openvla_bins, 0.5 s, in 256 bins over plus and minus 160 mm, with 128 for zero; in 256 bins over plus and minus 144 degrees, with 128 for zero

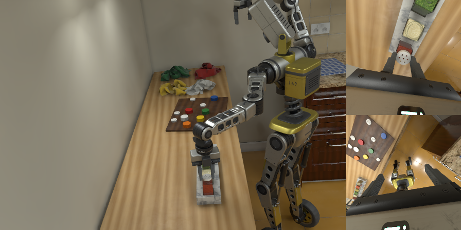R 419 -566 2018, 12 89 45, 76 -37 54, 110. L 137 248 1376, 12 89 44, 99 -14 2, 37. Base. Camera 974, -13 -88 -45

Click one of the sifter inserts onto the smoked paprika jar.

128 128 128 128 128 128 255 127 119 124 128 128 128 121 128 128 128
